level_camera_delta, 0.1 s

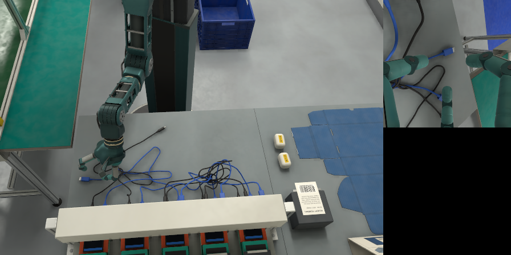R -287 998 440, -55 83 -14, -66 -32 68, 64, tips 0 -40 146, 35 20 147, -35 20 147. Base. Camera 1086, 4 85 52, 100 -4 0

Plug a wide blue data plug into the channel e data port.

R497511507497518498501t500500499i500500500m500500500
